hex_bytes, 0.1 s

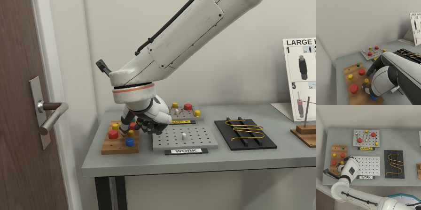R -90 334 739, -44 80 40, 68 0 73, 14, tips 21 42 177, 22 92 178, 9 62 105, -14 58 94, -31 55 84. Camera 1196, -1 33 94, 100 3 0

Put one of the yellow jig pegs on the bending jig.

7EF7FF812800800800F1F80180F8008017EB801800800800800800800800800800
